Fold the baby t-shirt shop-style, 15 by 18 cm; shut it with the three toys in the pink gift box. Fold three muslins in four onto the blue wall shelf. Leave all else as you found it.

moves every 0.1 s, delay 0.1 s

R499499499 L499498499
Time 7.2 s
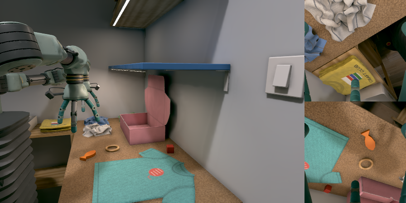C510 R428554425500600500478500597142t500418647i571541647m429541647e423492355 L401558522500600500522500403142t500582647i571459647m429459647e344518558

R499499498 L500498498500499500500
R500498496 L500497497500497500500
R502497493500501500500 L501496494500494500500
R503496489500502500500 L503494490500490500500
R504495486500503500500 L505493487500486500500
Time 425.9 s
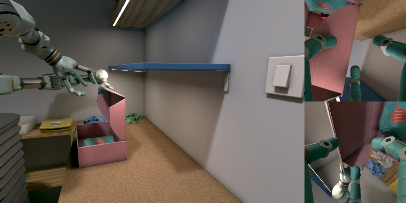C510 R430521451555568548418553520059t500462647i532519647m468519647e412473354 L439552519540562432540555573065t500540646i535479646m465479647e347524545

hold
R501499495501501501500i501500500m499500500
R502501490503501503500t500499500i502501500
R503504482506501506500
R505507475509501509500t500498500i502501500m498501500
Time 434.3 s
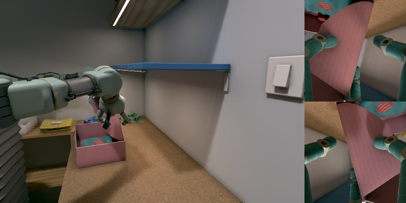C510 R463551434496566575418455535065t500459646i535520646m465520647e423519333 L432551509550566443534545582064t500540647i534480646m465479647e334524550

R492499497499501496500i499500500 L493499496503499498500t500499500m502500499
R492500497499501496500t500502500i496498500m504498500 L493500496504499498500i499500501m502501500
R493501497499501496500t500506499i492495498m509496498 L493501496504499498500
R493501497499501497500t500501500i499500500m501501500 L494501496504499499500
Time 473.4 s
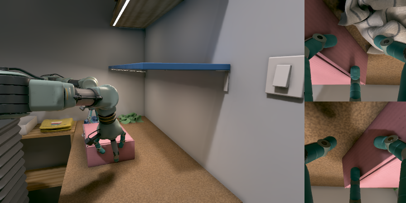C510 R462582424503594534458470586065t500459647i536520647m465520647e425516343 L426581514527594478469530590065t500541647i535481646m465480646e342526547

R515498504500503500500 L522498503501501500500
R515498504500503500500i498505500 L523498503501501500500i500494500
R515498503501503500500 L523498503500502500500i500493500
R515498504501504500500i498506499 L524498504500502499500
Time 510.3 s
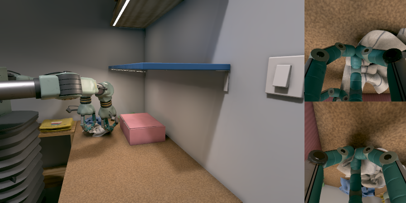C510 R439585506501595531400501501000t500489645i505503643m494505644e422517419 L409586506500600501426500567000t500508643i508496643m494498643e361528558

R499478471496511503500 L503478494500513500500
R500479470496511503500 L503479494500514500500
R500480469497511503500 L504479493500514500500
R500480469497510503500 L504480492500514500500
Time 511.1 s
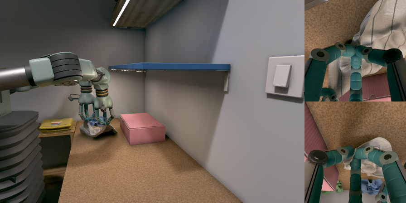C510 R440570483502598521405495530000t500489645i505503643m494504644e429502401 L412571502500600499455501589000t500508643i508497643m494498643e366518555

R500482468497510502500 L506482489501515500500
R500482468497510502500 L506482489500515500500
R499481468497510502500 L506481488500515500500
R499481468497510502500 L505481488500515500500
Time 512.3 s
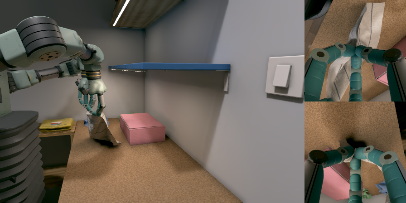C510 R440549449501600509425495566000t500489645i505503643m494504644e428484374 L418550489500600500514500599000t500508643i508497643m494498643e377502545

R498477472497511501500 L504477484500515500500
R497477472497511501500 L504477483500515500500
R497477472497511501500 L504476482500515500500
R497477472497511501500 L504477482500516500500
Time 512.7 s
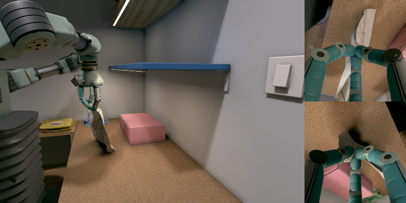C510 R439541438501600505436497577000t500489645i505503643m494504644e425478366 L420542483500600499534501594000t500508643i508497643m494498643e380495540

R498476473497511501500 L504477483500515500500
R498478476497510501500 L503478484500514500500
R498481479498509501500 L502480486500512499500
R497486485498506500500 L501485489500509499500
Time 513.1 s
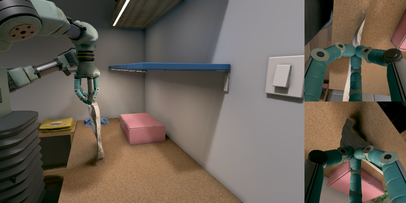C510 R439533428500600502447499585000t500489645i505503643m494505644e421472358 L422534477500600500552501585000t500508643i508497643m494498643e383488534

R498490489499504500500 L501491493500506500500
L500495497
Rt500510495i492495495m510493493
Rt500512494i489493493m513491491
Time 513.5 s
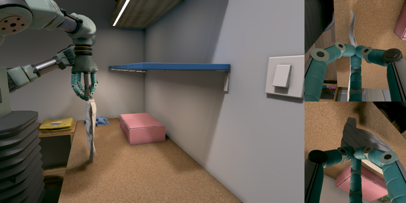C510 R438529423500600500453500588001t500489645i505503643m494505644e419470355 L423529474500600499560500580000t500508643i508497643m494498643e384485531

Rt500514492i486492490m516489489
Rt500516490i484490488m518488486
Rt500518489i481489486m521486484
Rt500520487i479487483m522485481
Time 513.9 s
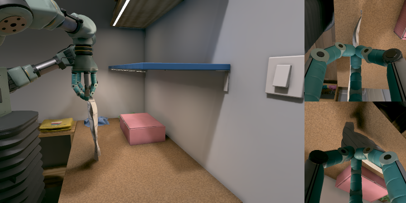C510 R438529423500600500453500588000t500490645i504503643m494506644e419470355 L423529474500600499560501580000t500508643i508497643m494498643e384485531

hold
hold
hold
Rt500520488
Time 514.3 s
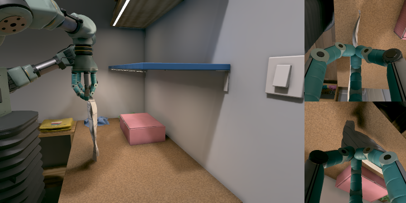C510 R438529423500600500453500588000t500490645i504503643m494505644e419470355 L423529474500600499560501580000t500508643i508497643m494498643e384485531

hold
hold
hold
hold
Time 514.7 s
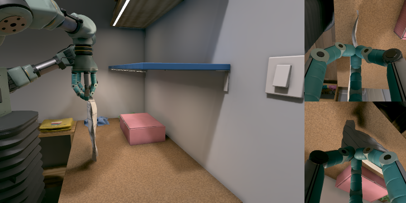C510 R438529423500600500453500588000t500491645i504503643m494506644e419470355 L423529474500600499560501580000t500508643i508497643m494498643e384485531

hold
hold
hold
hold
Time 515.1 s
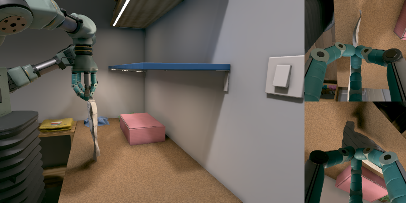C510 R438529423500600500453500588000t500491645i504503643m494506644e419470355 L423529474500600499560501580000t500508643i508497643m494498643e384485531

hold
hold
hold
hold
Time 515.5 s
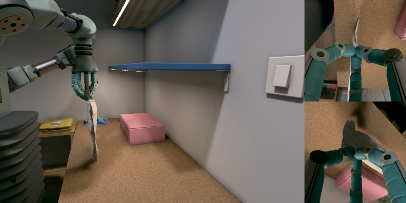C510 R438529423500600500453500588000t500491645i504503643m494506644e419470355 L423529474500600499560501580000t500508643i508497643m494498643e384485531

hold
hold
hold
hold
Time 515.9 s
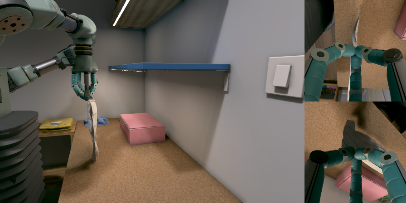C510 R438529423500600500453500588000t500491645i504503643m494506644e419470355 L423529474500600499560501580000t500508643i508497643m494498643e384485531

hold
hold
hold
R496499497 L496499497
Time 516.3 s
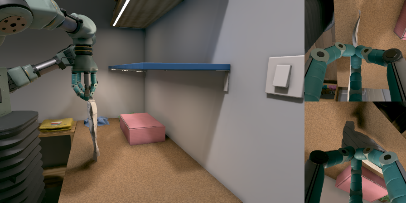C510 R438529423500600500453500588000t500491645i504503643m494506644e419470355 L423529474500600499560501580000t500508643i508497643m494498643e384485531

R493499493 L492499494
R487499487 L487500487
R483499482 L482500482
R480500478 L480501477
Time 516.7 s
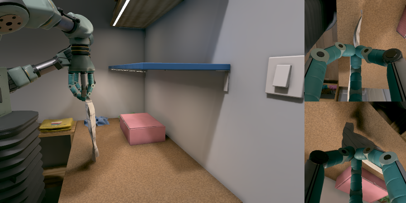C510 R434529420500600500453500588000t500491645i504503643m494506644e418470351 L419530470500600499560501580000t500508643i508497643m494498643e385485529

R481501477 L480502476
R484503477 L483503476
R488504479 L487504478
R492504481t500517489i482489486m520486484 L492505480
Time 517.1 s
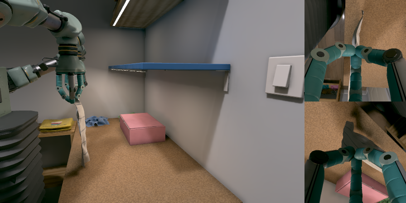C510 R429530412500600500453500588000t500491645i504503643m494506644e416471344 L413531462500600500560500580000t500508643i508497643m494498643e388486526

R496504483t500511494i489493493m513490491 L496507482
R501507484t500508496i493495496m508493494 L500509484
R505510486 L504511485
R510515487 L510515487
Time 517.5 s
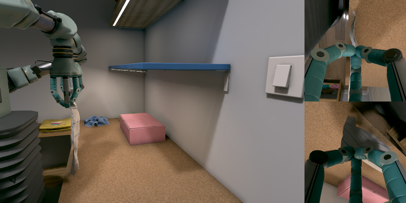C510 R428532405500600500453500588000t500490646i505503643m494506644e414473337 L412534455500600500560500580000t500508643i508497643m494498643e392487521

R514519489m509493494 L515519489
R516521491 L517521492
R517521495 L517521495
R516520498 L515520498
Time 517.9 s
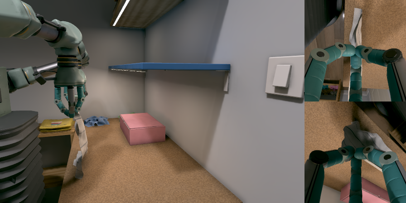C510 R435541401500600500453500588000t500490646i505503643m494506644e416479333 L419543450500600500560501580000t500508643i508497643m494498643e397493516

R515520500 L514520500
R515519501 L515519502
R516519502 L515519502
R516519502 L516519502
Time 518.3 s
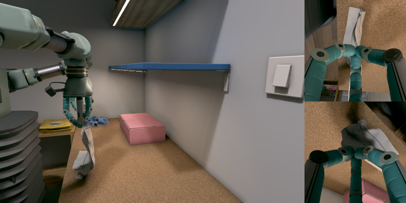C510 R440548401500600500453500588000t500490646i505503643m494506644e418483334 L425550450499600500560501580000t500508643i508497643m494498643e399497516

R516519502 L516520503
R517518502e508509509 L517519503
R517518503 L517519503
R517518504 L517519504
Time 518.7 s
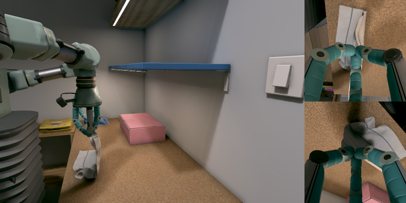C510 R447556402500600500453500588000t500490646i505503643m494506644e422487336 L432558451499600500560501580000t500508643i508497643m494498643e400502515

R518519504 L517518504
R518518504 L518518505
R518518504 L518517505
R517517505 L518517506
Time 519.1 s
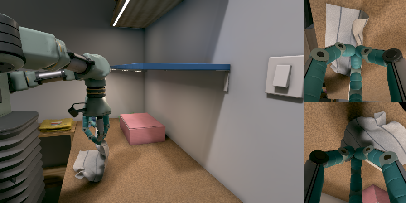C510 R454564403500600500453500588000t500490646i505503643m494506644e425491340 L439565452499600500560501580000t500508643i508497643m494498643e402507513

R517517505 L517517506
R517517506 L517518506
R518517507 L518518506
R519516507 L518517507
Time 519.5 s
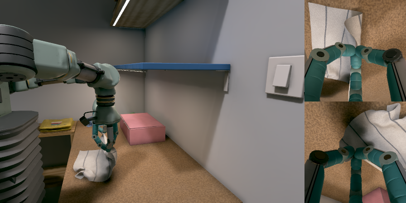C510 R462571405500600500453500588000t500490646i505503643m494506644e428496344 L446572454499600499560501580000t500508643i508497643m494498643e404511511

R519515507 L519515508
R519514507 L519514508
R519514508 L520513508
R520512507 L520512508
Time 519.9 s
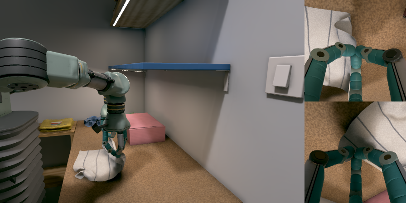C510 R470577408500600500453500588000t500490646i505503643m494506644e431501349 L454579457499600499560501580000t500508643i508497643m494498643e405515509

R521511507 L520511508
R522509507 L521509508
R522508508 L522508508
R520506508 L520506507
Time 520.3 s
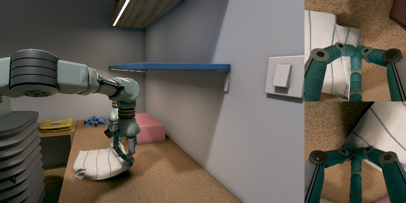C510 R478582410500600500453500588000t500490646i505503643m494506644e433505357 L463583460499600499560501580000t500508643i508497643m494498643e407518504

R518505507 L518505507
R513502505 L513503505
R508501503 L508501504
hold
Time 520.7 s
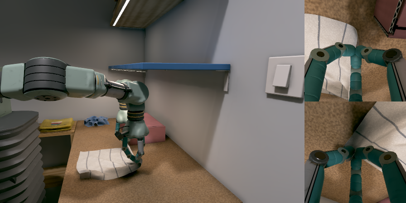C510 R485584413500600500453500588000t500490646i505503643m494506644e435509364 L470586462499600499560501580000t500508643i508497643m494498643e408520498

hold
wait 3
R499498501 L498499501
L498499502
hold
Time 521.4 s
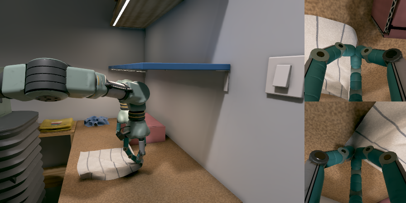C510 R486584413500600500453500588000t500490646i505503643m494506644e435509365 L470586462500600499560501580000t500508643i508497643m494498643e409520497

R498499501
hold
hold
hold
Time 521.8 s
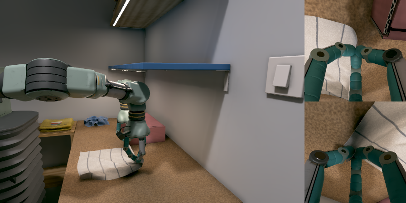C510 R486584413500600500453500588000t500490646i505503643m494506644e435509366 L470586463500600499560501580000t500508643i508497643m494498643e409520498

R497497499 L496498500
R494496499 L494496500500501500500
R490494497 L489494499500502500500
R486492497 L485492497500502500500
R483491495 L481491496500503500500
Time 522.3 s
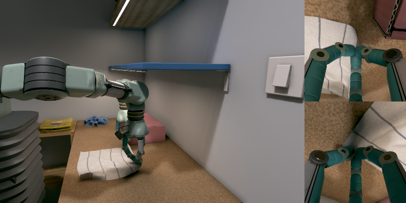C510 R484583413500600500453500588000t500490646i505503643m494506644e435508364 L469585462500600500561501580000t500508643i508497643m494498643e408519499

R480490495 L479490495500503500500
R479490495 L478490495500504500500
R478491495 L478490495500504500500
R478491494 L478491495500504500500
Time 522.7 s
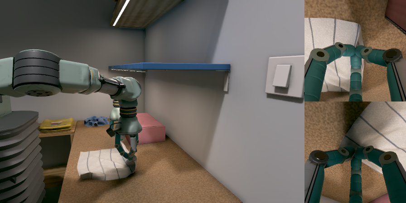C510 R478580411500600500453500588000t500490646i505503643m494506644e433505358 L462582460500600500564500577000t500508643i508497643m494498643e406517505

R478491494 L477491495500504500500
R478491495 L477491495500505500500
R478492495 L477491495500505500500
R478493495 L477493495499505501500
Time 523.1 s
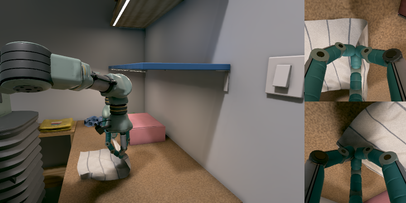C510 R469577409500600500453500588000t500490646i505503643m494506644e431501350 L452578458501600500569500573000t500508643i508497643m494498643e404514511

R478495495 L477495495499505501500
R479497495 L477498496500505500500
R479500495 L478501496500505500500
R479504495 L478505495500506500500
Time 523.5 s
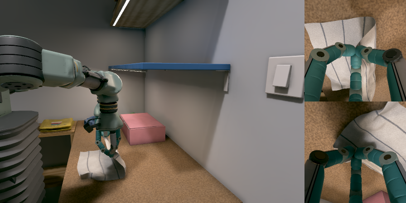C510 R462576407500600500453500588000t500490646i505503643m494506644e430500346 L445577456500600499573500569000t500508643i508497643m494498643e403513513

R479508495 L478508495500506501500
R480511495e499503494 L478511496500506500500
R481512495 L480512496500505500500
R482511496t500510495i491494494m511492493 L481512496500505500500
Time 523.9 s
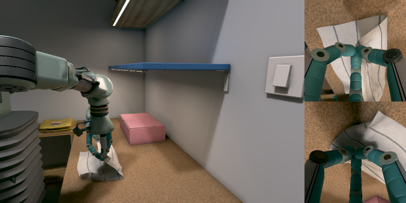C510 R454579405500600500453500588000t500490646i505503643m494506644e429501342 L437580454500600499578500563000t500508643i508497643m494498643e402515516

R482513496t500512493i488493492m513490491 L481513497500504500500
R483514496t500509495i492495495m509493494 L482514497500504500500
R484515496 L483515497500503500500
R486514497t500511494i490493493m512491492 L486514497500503501500i478512484
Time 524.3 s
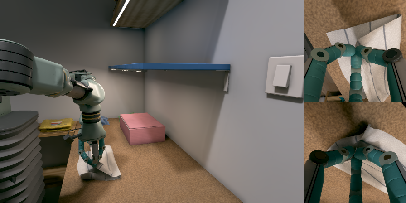C510 R448584404500600500453500588000t500490646i505503643m494506644e428503339 L430586453500600499581500558000t500508643i508497643m494498643e402519517

R488513498t500509495i492495495m509493494 L488513498500503500500
R492509498t500510495i491494494m511492493 L491510499
R494506499t500509495i492495495m509493494 L493507500500501500500
R497502499
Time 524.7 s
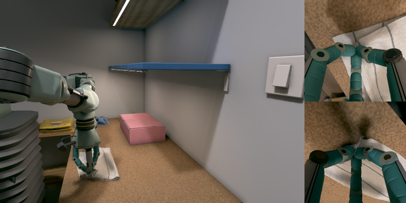C510 R443590402500600500453500588000t500490646i505503643m494506644e428506338 L426591452500600499583500555000t500508643i508497643m494498643e401522517

Lt500484490
R499499500
Rt500510495i491494494m511492493
Rt500512493i488493492m514490491
Rt500515492i486491490m516489489
Rt500517490i483490488m519487486
Rt500519488i481488485m521486483
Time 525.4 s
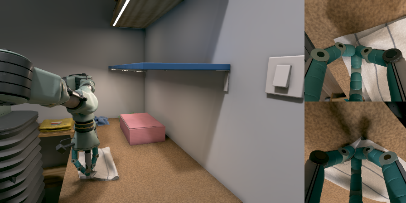C510 R443591402500600500453500588000t500491645i504503643m494506644e428507338 L425592452500600499583500555000t500508643i508497643m494498643e401523517

Rt500521487i479487483m523484481
L498499500
R496499499 L495499499
R494500499t500517490i483489487m519486485 L491500499
R493501498t500511494i490493494m512490492 L490500499
R493501498t500509496i493495496m509492494 L490501499
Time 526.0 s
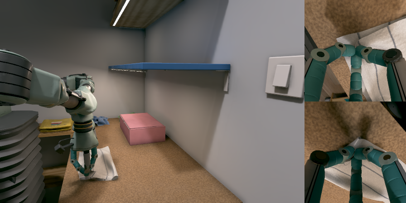C510 R442591402500600500453500588000t500491646i504503643m494506645e428507337 L424592451500600499583500555000t500508643i508497643m494498643e401523517

R493502497t500511494i491494494m512491492 L491502498
R493503498t500514492i487492491m515489489 L491503498
R493503498t500516491i484490489m518487487 L492505498
R494503498t500518489i482489486m520486484 L493505499
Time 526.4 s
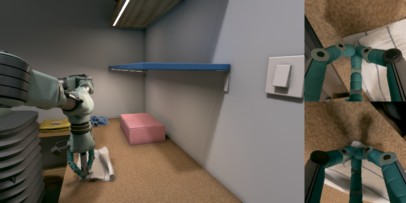C510 R439592401500600500453500588000t500490646i504503643m494506645e428508336 L421593450500600499583500555000t500508643i508497643m494499643e401524517

R495501498t500520487i480488484m523485481 L495503499
Rt500522486i478487482m524484480 L497500500
hold
Rt500521486
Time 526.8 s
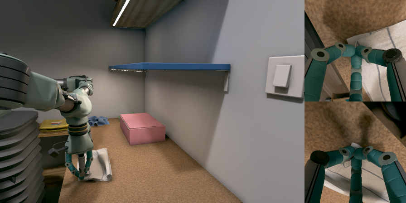C510 R438593401500600500453500588000t500491646i504503643m494506645e428508336 L419595450500600499584500555000t500508643i508497643m494499643e401526517

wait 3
Rt500518489i482489486m521486484
Rt500508495i493495495m509492493 Lt500485491i478511485m520509485
Rt500498500i505502502m497499500 Lt500489494i483508490m516507490
Rt500496501i508504504m494501502 Lt500493496i487506493m512504493
Rt500496501i509505504m494501502 Lt500495497i490504495m509503495
Ri507504503m494501502 Lt500496498i492503496m507502497
Rt500496500i505503501m495502501 Lt500497499i493502498m505500498
